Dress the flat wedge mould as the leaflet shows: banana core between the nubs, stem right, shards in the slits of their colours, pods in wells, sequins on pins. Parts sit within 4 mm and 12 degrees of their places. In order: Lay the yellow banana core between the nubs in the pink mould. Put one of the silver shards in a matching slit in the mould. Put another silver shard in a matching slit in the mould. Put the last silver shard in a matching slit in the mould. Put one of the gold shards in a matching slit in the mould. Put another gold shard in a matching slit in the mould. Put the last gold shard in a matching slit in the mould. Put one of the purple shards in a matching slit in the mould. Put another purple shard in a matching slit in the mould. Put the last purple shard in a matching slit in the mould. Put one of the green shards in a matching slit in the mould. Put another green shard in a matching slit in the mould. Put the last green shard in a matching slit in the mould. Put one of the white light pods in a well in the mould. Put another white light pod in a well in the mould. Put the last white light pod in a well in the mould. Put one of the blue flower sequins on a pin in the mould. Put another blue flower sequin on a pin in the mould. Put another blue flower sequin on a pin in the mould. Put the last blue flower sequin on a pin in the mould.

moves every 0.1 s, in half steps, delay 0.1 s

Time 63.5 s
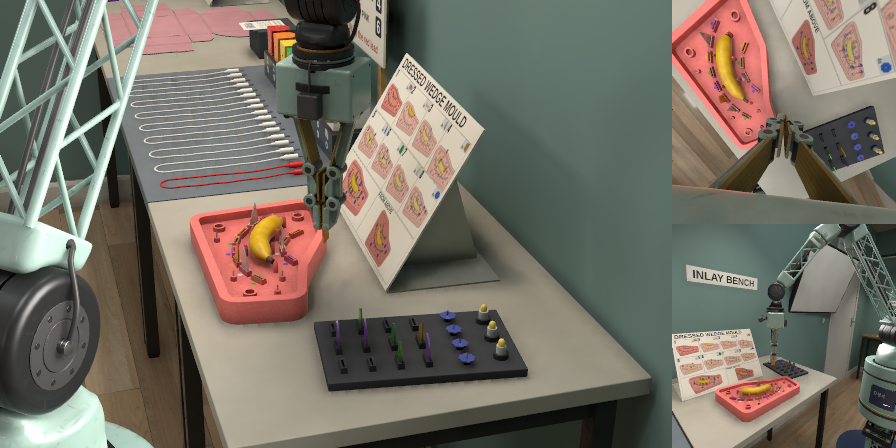C525 R495674635501600498592499460001e459501566

R471504606504524500500
R470504606504524500500
R471504606504526500500
R470504604504524500500
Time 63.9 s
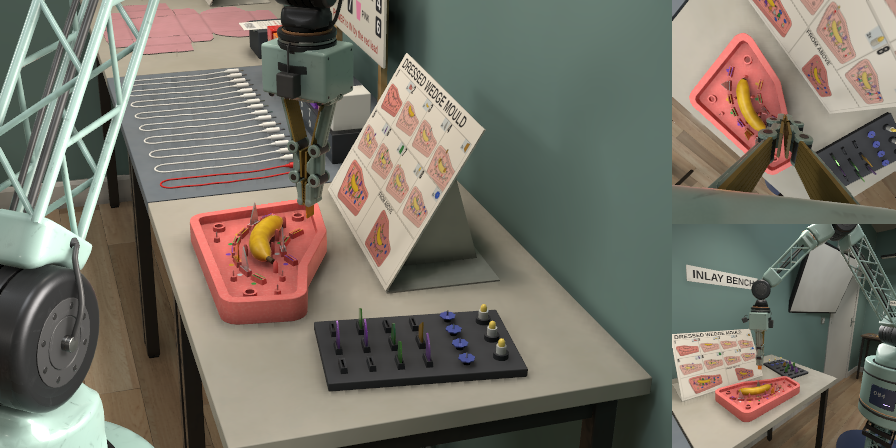C525 R489674657500600498583499444001e456509579

R473512594506518501500
R479520577506512501500
R488528546504506500500
R495528520
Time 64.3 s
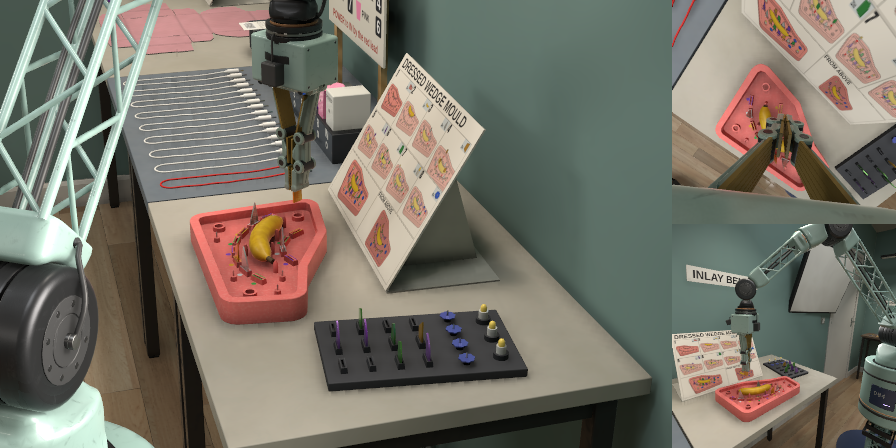C525 R483676678500600498574499432001e453518590

R499520506
R500510500
R500504500502500501500
hold
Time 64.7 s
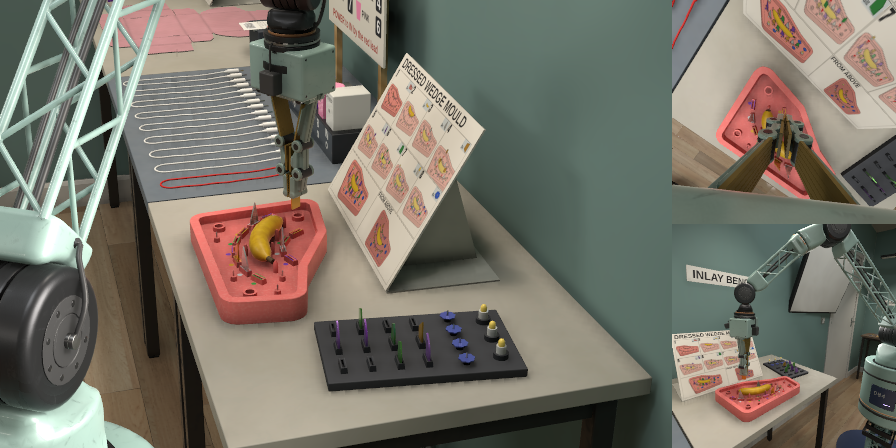C525 R482680679500600500573500432001e453521593

hold
R500514500
R500530500
R502542501
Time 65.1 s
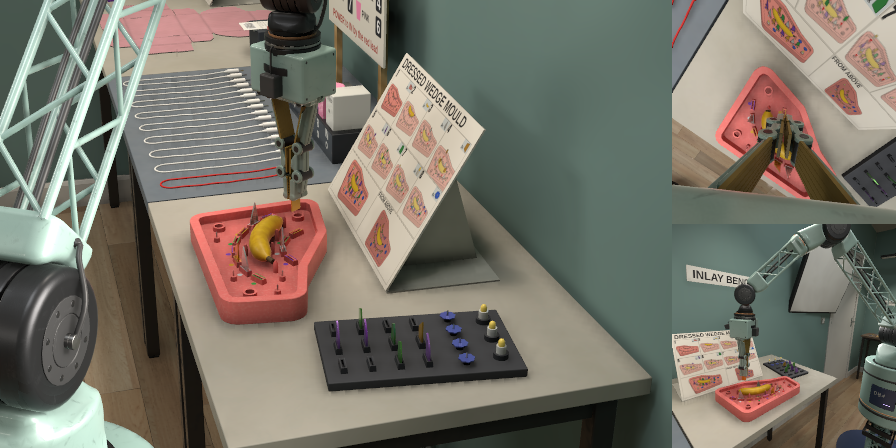C525 R482682680500600500573500432001e454521593

R500542500
R500534500
R500522500
R500514500
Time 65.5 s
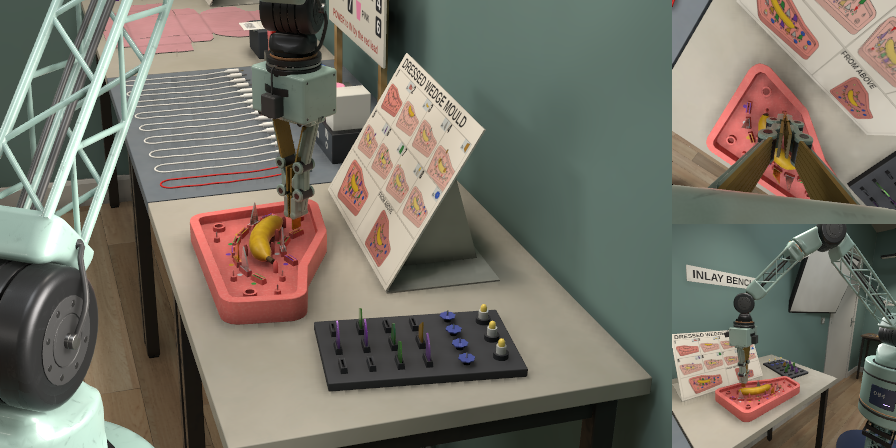C525 R483690680500600500573500432001e455525597

R500514500
R500512500
R500510500
hold
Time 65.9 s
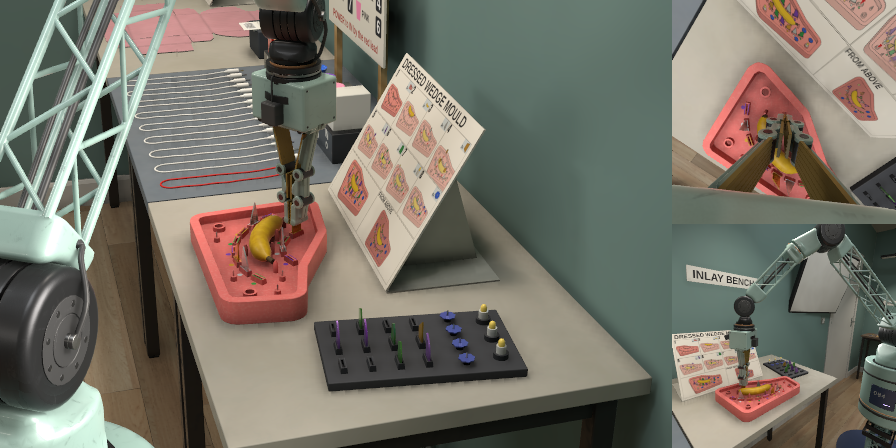C525 R482693680500600500573500432001e455527598

R500502500
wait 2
R500500500500500500514
R500500500500500500508
hold
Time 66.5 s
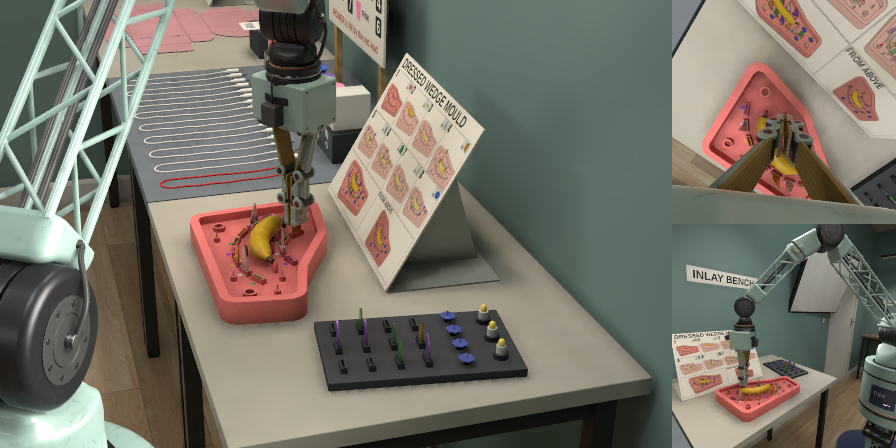C525 R483693680500600500573500432001e455527598

hold
hold
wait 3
R500478500
R501454498
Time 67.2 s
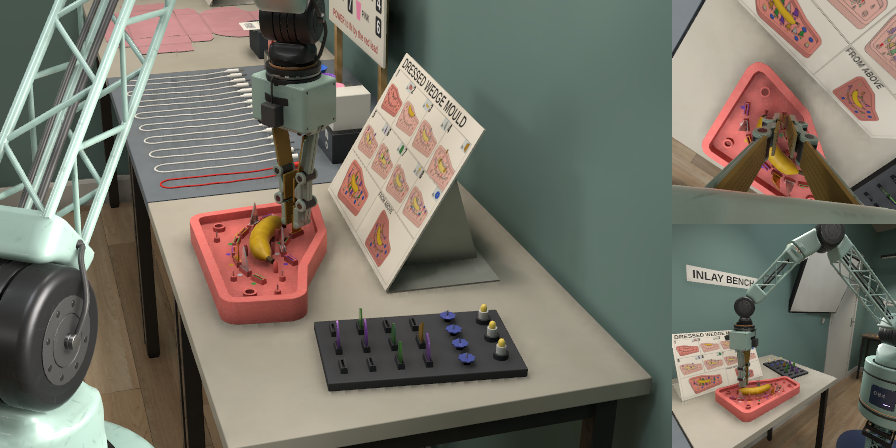C525 R483693680500600500573500432014e455527598

R507436486500494500500
R517438470500486500500
R532454440499478502500
R544476417497472501500
